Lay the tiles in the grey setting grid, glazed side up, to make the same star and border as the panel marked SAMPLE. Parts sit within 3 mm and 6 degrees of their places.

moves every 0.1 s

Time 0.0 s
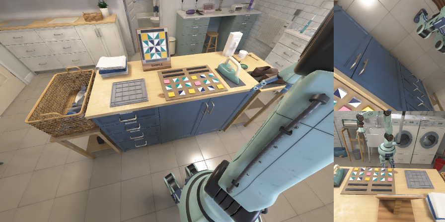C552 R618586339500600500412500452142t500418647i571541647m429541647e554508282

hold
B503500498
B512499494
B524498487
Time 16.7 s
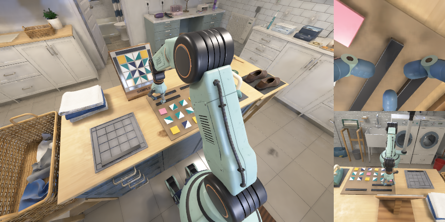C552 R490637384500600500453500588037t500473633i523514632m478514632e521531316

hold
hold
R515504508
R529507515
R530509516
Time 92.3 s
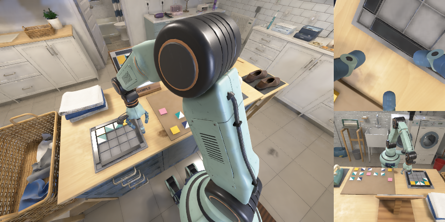C552 R470631329512597477454525585066t500459647i536520646m464520647e515520296

R559500518
R561499518
R561499518500499499500
R560500518
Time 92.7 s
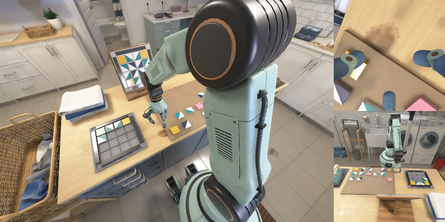C552 R494631336512597477454525585066t500459647i536520646m464520647e526516295

R559500518
R560500519
R561500519500499499500
R562500519
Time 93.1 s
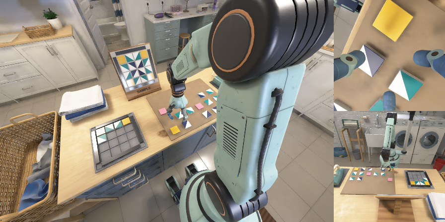C552 R523631344512597477453526584066t500459647i536520646m464520647e534514296

R560500518
R560500518
R561500519
R560501518500499499500
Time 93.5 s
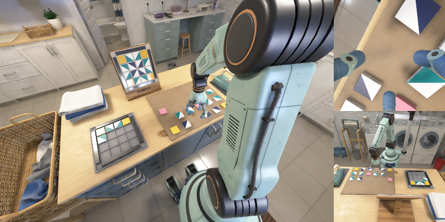C552 R550631352512597477453526584066t500459647i536520646m464520647e541515300

R561501518
R560501518
R558502518
R552505516501499498500
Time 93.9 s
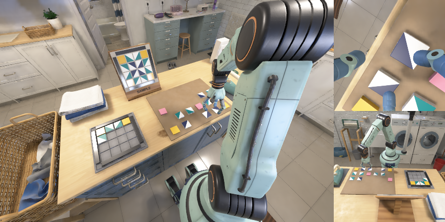C552 R576632359512597477452526584066t500459647i536520646m464520647e550519307

R535509511
R520510507
R509507503
hold
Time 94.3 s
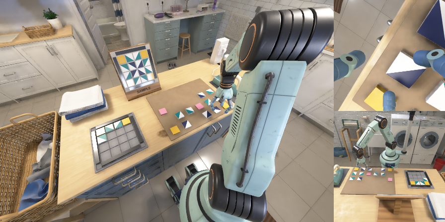C552 R586635362513597477452526584066t500459647i536520646m464520647e555522312

hold
R500500501500500500500
hold
R500501500
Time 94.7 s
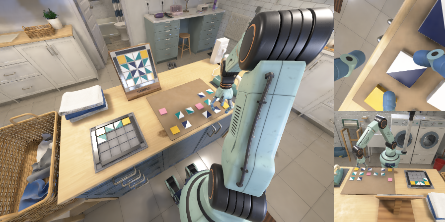C552 R587635362513597478452526584066t500459647i536520646m464520647e555522312

R499507500
R499513500
R499511500
R499507500
